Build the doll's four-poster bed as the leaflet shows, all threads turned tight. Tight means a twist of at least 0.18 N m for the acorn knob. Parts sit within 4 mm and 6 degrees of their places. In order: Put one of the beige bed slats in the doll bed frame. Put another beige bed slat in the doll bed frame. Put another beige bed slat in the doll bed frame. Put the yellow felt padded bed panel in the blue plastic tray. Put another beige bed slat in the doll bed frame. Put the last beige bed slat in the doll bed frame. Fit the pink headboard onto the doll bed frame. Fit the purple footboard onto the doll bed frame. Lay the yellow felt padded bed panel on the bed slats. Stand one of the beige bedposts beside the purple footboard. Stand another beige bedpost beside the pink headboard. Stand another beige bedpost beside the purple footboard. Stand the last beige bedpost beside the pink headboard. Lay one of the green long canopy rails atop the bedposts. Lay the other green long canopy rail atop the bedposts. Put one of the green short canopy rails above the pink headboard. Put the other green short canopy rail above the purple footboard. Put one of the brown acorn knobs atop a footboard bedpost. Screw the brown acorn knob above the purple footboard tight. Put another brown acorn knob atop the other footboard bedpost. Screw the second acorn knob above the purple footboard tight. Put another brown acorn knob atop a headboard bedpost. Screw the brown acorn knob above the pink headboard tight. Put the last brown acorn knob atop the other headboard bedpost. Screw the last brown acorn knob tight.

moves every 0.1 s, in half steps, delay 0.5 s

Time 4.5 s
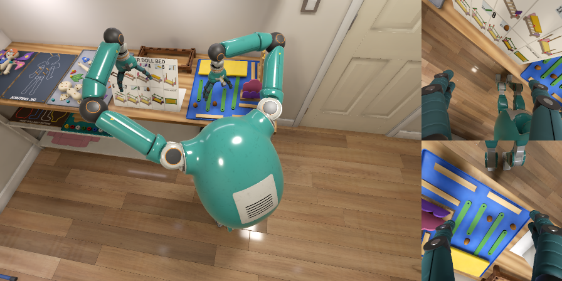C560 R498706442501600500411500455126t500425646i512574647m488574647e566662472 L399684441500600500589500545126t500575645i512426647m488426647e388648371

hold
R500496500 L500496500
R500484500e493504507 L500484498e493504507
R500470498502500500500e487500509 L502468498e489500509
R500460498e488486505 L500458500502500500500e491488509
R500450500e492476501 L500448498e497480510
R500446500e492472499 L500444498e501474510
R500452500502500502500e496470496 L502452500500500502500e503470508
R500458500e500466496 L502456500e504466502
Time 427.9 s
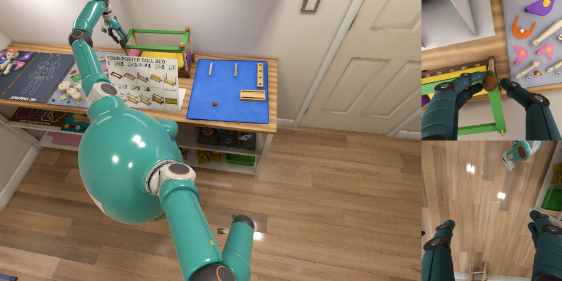C560 R517741277500600500497500600126t500425646i512574647m488574647e495621239 L354695539500600500402500518029t500524646i512477646m488477646e348643464

L502500499499432498500
L500500500
L500500500500496500500
hold
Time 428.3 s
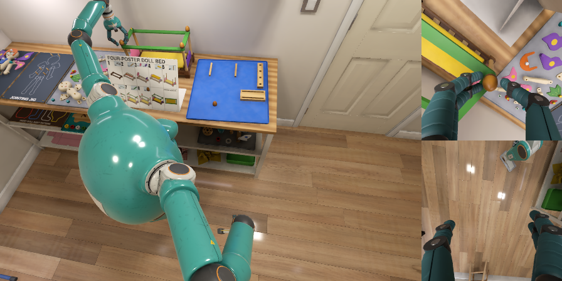C560 R517741277500600500497500600126t500425646i512574647m488574647e495621239 L354695538500600500423500436029t500524646i512477646m488477646e348642464

hold
L500500500500502500500t500496500i500503500m500504500
L500500500500504500500t500495500i500504500
L500500500500508500500t500495500i500504500m500504500
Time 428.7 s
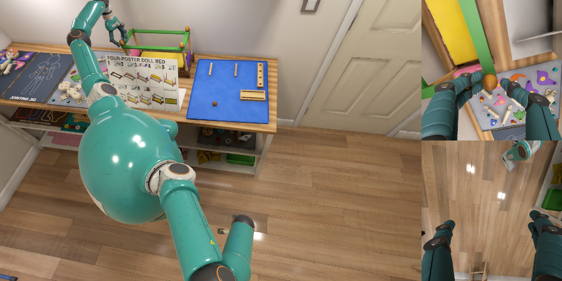C560 R517741277500600500497500600126t500425646i512574647m488574647e495621239 L355695538501600500456501410029t500524646i512477646m488477646e348642464

L500500500500520500500t500496500i500504500m500504500
L498500501500558500500t500497499i500501500m500502500
L496500501500594500500t500487495i500509497m500509497
L498502501502612499500t500478489i500516493m500516493
L498502501502616499500t500478489i500517493m500517493
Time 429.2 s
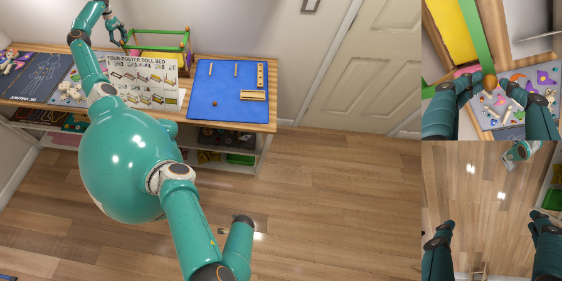C560 R517741277500600500497500600126t500425646i512574647m488574647e495621239 L355695538501600500454501411023t500520646i512479646m488480646e348642464

L499500502502616501500t500480490i500518493m500516494
L499498502502616501500t500483493i500515495m500513496
L499498502502618501500t500480491i500518493m500516494
L499498502501618502500
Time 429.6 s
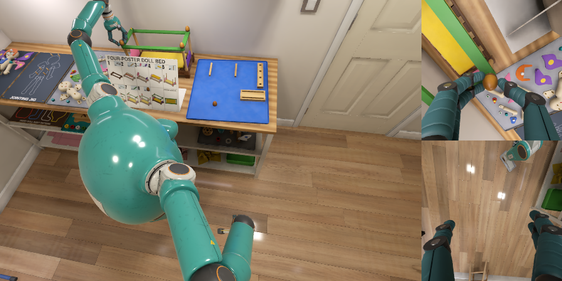C560 R517741277500600500497500600126t500425646i512574647m488574647e495621239 L354695538501600500411501454017t500516645i512481646m488483646e348643464

L501500502500616500500
L501500502502616499500
L501500502502616499500
L501500502502616501500t500482492i500517494m500515495
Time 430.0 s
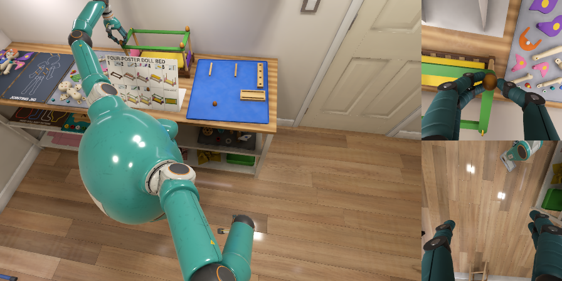C560 R517741277500600500497500600126t500425646i512574647m488574647e495621239 L354695539501600500404501528017t500516644i512481646m488483646e348643464

L501500502502616501500
L500500500502616499500
L500500500502618499500t500483492
L500500500502618499500t500483493i500516495m500514495
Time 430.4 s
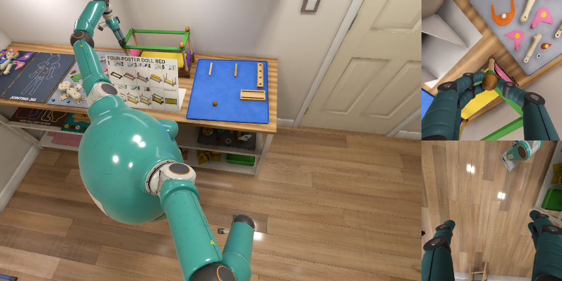C560 R517741277500600500497500600126t500425646i512574647m488574647e495621239 L355695539501600500460500592016t500515644i512481646m488483646e350645465

L498500501502616499500i500515495m500513495
L499500498502616499500t500484493
L499500498502616501500t500484493i500514495m500512495
L499500498502616499500t500485494i500513496m500511496
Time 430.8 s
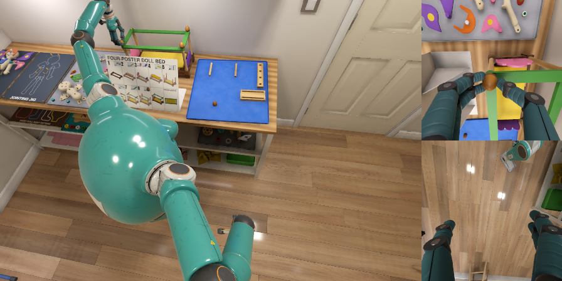C560 R517741277500600500497500600126t500425646i512574647m488574647e495621239 L355695539501600500544500590016t500516644i512481646m488483646e350645465

L499500498502616499500
L499500498502618499500t500486494m500510496e495490497
L499500498502618499500i500512496
L499500498502616499500
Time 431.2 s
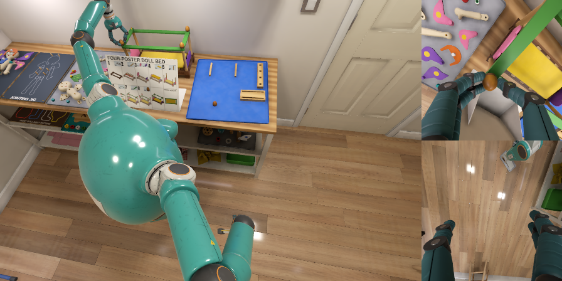C560 R517741277500600500497500600126t500425646i512574647m488574647e495621239 L355695539500600500597500524017t500516645i512482646m488483646e349645465

L498500499500616500500
L498500499500610500500t500487495m500509497
L499500498500568500500
L500500500500524500500
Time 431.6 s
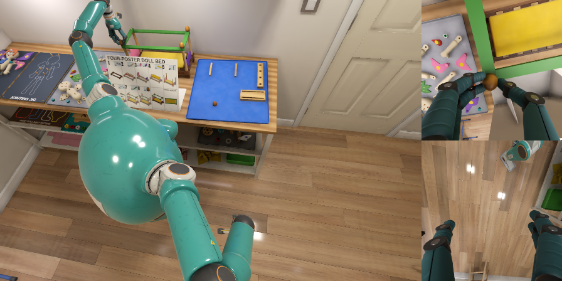C560 R517741277500600500497500600126t500425646i512574647m488574647e495621239 L355695538500600500581500442017t500517645i512482646m488483646e348643464

L500500500
Li500511496
Lt500490496i500509497m500507497
L500500500500494500500t500497499i500503499m500502499
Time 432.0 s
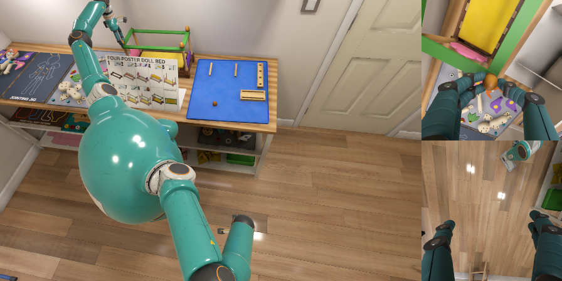C560 R517741277500600500497500600126t500425646i512574647m488574647e495621239 L355695538501600500514500401017t500517645i512482646m488483646e348643464

L500500500500482500500t500501500i500499500m500499500
L501500502500444500500t500502500i500498500m500498500
L501500502500406500500t500503500i500497500m500497500
L501500502498388501500t500503500i500496500m500496500
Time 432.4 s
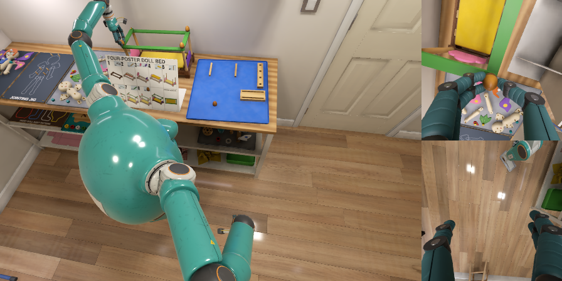C560 R517741277500600500497500600126t500425646i512574647m488574647e495621239 L355695538501600500510500401017t500517645i512482646m488483646e348644464

L501500502498384501500i500497500m500497500
L501502504498384501500t500502500i500499500
L501500504500384500500t500501500i500501500
L501500502500382500500
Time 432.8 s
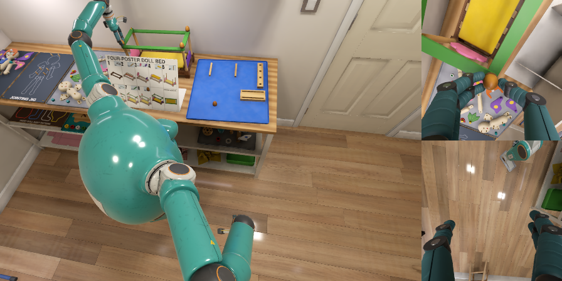C560 R517741277500600500497500600126t500425646i512574647m488574647e495621239 L355695538501600500548500412022t500520645i512479646m488481646e348644464

L498500501498382501500t500501500
L498500501498384499500
L499500502498384501500t500501500i500499500m500499500
L498500501498382501500t500501500
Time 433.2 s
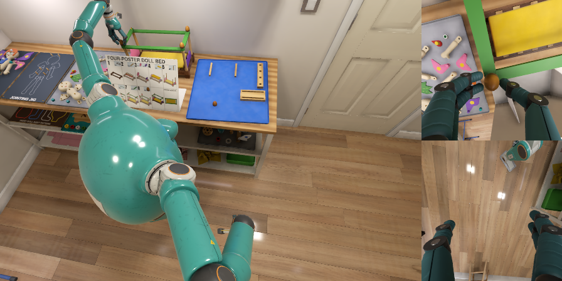C560 R517741277500600500497500600126t500425646i512574647m488574647e495621239 L355695539500600500600500491027t500522645i512477646m488478646e349644465

L500500500500384500500
L498500501500384500500
L496500501498382501500
L498500499498382499500
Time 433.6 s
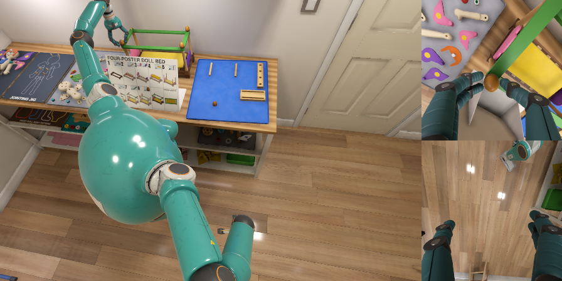C560 R517741277500600500497500600126t500425646i512574647m488574647e495621239 L355695539500600500578500562028t500523645i512478646m488478646e350644465

L499500498498384501500
L498500499498384501500
L499500498498384501500
L499500498500382500500
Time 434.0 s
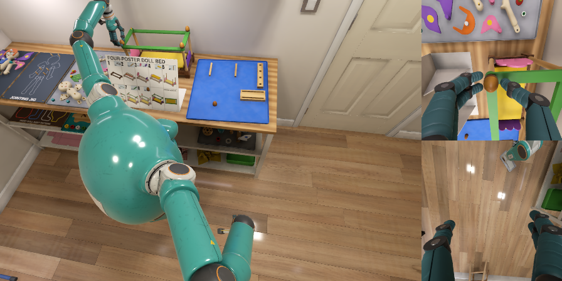C560 R517741277500600500497500600126t500425646i512574647m488574647e495621239 L354695539500600500491500600030t500524646i512477646m488477646e349644465

L499500498500382500500
L499500498498384499500
L501500498498384499500
L503500497498384501500
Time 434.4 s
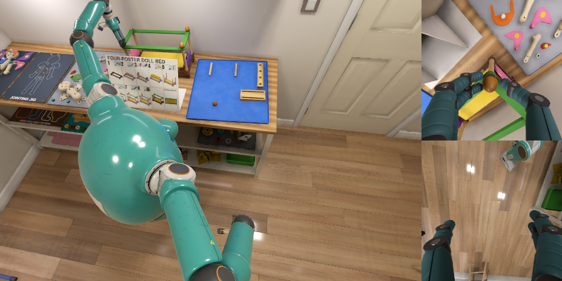C560 R517741277500600500497500600126t500425646i512574647m488574647e495621239 L354695539500600500419500558030t500524646i512477646m488477646e349644465

L501498498498384501500
L499498498500382500500
L500500500500390500500
L500500500498432501500
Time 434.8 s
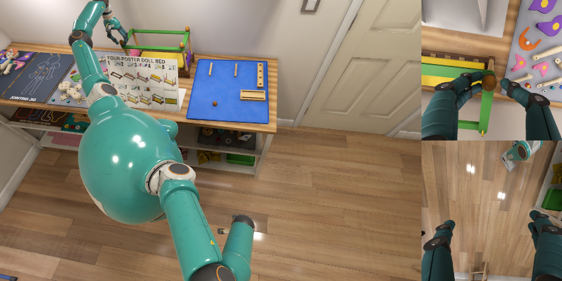C560 R517741277500600500497500600126t500425646i512574647m488574647e495621239 L354695538501600500401501485030t500524646i512477646m488477646e348644464

L502502499498476499500
L502500499500496500500
L500500500
hold
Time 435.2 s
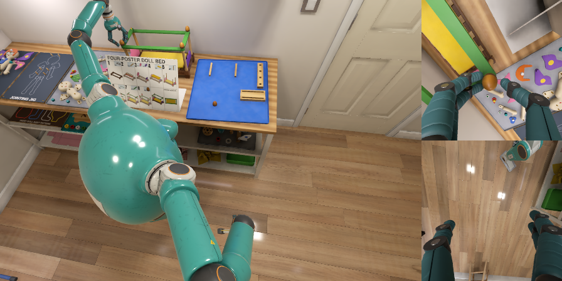C560 R517741277500600500497500600126t500425646i512574647m488574647e495621239 L354695538500600500446500416030t500524646i512477646m488477646e348643464

Lt500496500i500504500m500503500
Lt500495500m500504500
L500500500500502500500t500495500i500504500
L500500500500508500500t500496500i500504500m500504500
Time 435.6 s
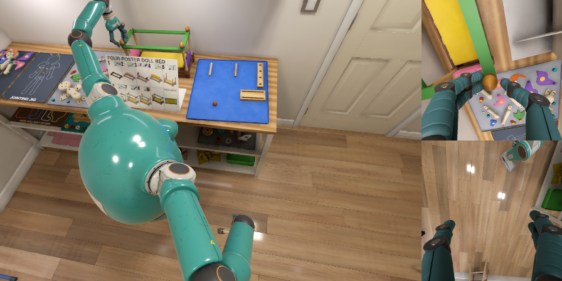C560 R517741277500600500497500600126t500425646i512574647m488574647e495621239 L355695538500600500455500411030t500524646i512477646m488477646e348643464

L498500499500520500500t500497499i500502500m500501500
L498500499500558500500t500487495i500510497m500509497
L498500501502596499500t500477489i500518493m500517494e501496498
L499500502502612499500t500476488i500520492m500518493
L499498502502616499500t500478489i500520492
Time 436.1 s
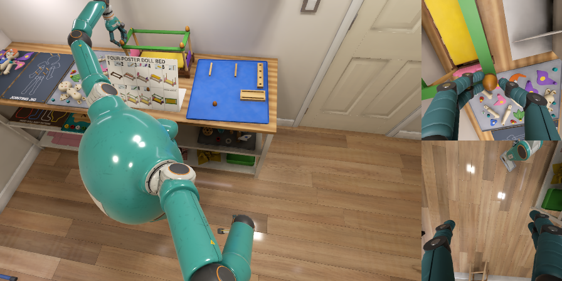C560 R517741277500600500497500600126t500425646i512574647m488574647e495621239 L355695538500600500454500411022t500519646i512480646m488480646e348643464

L499498502502616499500t500480491i500519493m500516494
L499498502502616499500t500481492i500518494m500515495
L499498502502618501500t500482492m500514495
L501500502502618501500t500483493i500517494
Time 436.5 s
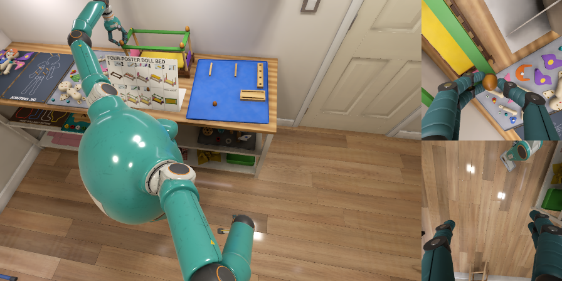C560 R517741277500600500497500600126t500425646i512574647m488574647e495621239 L354695538500600500416500445017t500516645i512481646m488483646e348643464

L501500502501616502500t500484493i500516494m500513495
L501500502501616502500t500486494i500515495m500511496
L501500502502616499500t500487495i500514495
L501500502502616499500m500510496
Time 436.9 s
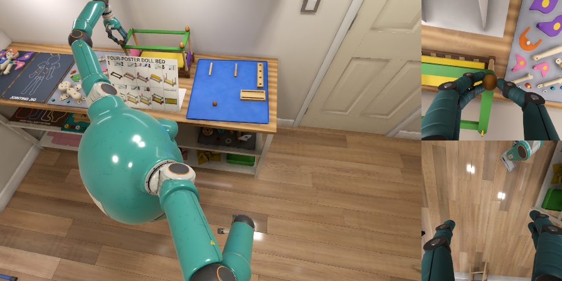C560 R517741277500600500497500600126t500425646i512574647m488574647e495621239 L354695539501600500404501528016t500516644i512481646m488483646e349643464

L501500502502616499500t500488495i500513495
L500500500502616499500
L500500500502618501500m500509497
L500500500502618501500i500512496
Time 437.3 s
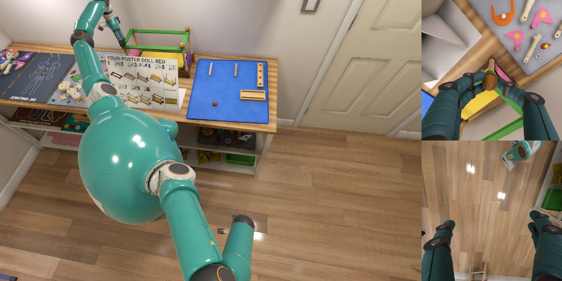C560 R517741277500600500497500600126t500425646i512574647m488574647e495621239 L355696539500600500460500592017t500516645i512481647m488483646e350644465

L499500498502616499500i500513496
L499500498502616499500
L499500498502616499500
L499500498502616499500
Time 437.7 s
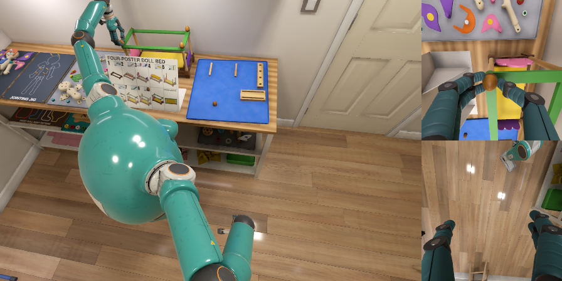C560 R517741277500600500497500600126t500425646i512574647m488574647e495621239 L355696539500600500553500585017t500516645i512481646m488483646e350645465

L499500498502618499500
L499500498502618499500
L499500498502616499500
L499500498502616499500
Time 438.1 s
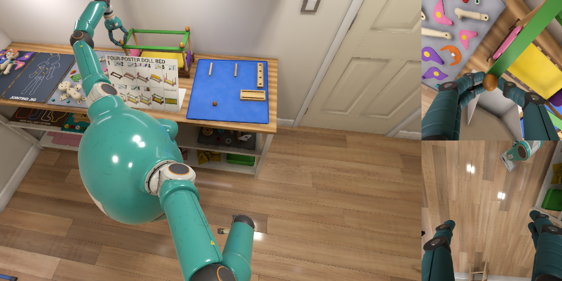C560 R517741277500600500497500600126t500425646i512574647m488574647e495621239 L355696539501600500599500514017t500517645i512482646m488483646e349645465

L498500499501616502500e499492498
L498500499501608502500
L499500498500570500500
hold
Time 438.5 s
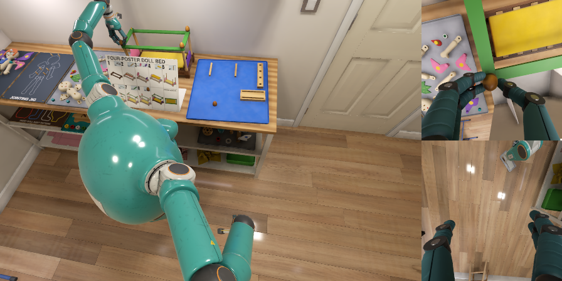C560 R517741277500600500497500600126t500425646i512574647m488574647e495621239 L355696538501600500581500442017t500517645i512482646m488483646e348644464

hold
L500500500500500500500
Lt500490497i500510497m500507498
L500500500500494500500t500497499i500503499m500502499
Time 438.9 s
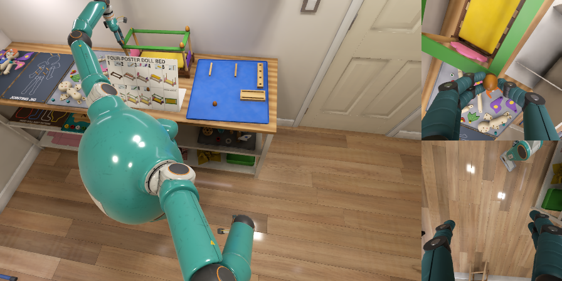C560 R517741277500600500497500600126t500425646i512574647m488574647e495621239 L355696538500600500515500401017t500517645i512482646m488483646e348643464

L501500502500482500500t500501500i500499500m500499500
L501500502498444501500t500502500i500498500m500498500
L501500502498406499500t500503500i500497500m500497500
L501500502499388498500t500503500i500496500m500496500
L501500502500384500500i500497500m500497500
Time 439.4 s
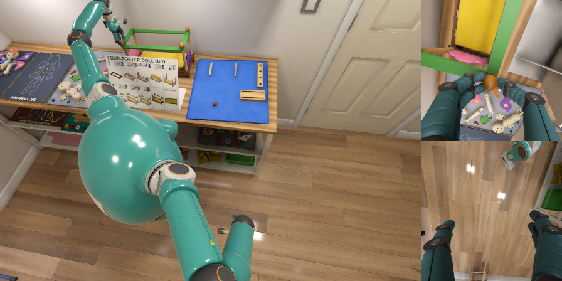C560 R517741277500600500497500600126t500425646i512574647m488574647e495621239 L355696538500600500510500401017t500517645i512482646m488483646e348643464

L501500502498382501500i500499500
L501500502498382501500
L501500502498384501500
L501500502498384501500
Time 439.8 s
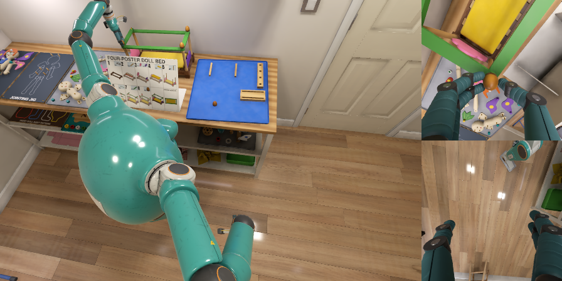C560 R517741277500600500497500600126t500425646i512574647m488574647e495621239 L355696538501600500557499418023t500520645i512479647m488481646e348644464

L499500502498384501500
L499500502500382500500t500501500
L498500501500382500500
L496500501499384498500t500502500m500499500
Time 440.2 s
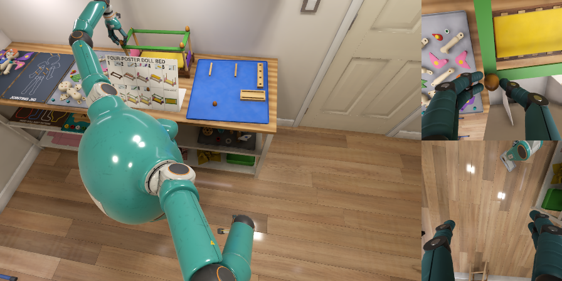C560 R517741277500600500497500600126t500425646i512574647m488574647e495621239 L355696539500600500600500491027t500522645i512477647m488478646e349644465

L498500501498384499500
L498500501498382501500
L499500498498384501500
L498498499498384501500
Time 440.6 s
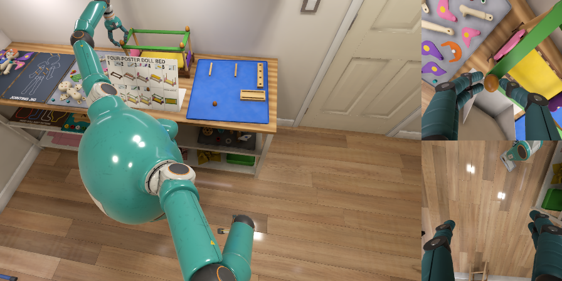C560 R517741277500600500497500600126t500425646i512574647m488574647e495621239 L355696539500600500571500571027t500522645i512477647m488478646e349644465

L498500499498382501500
L499500498498382501500
L499500498498384501500
L499500498500384500500
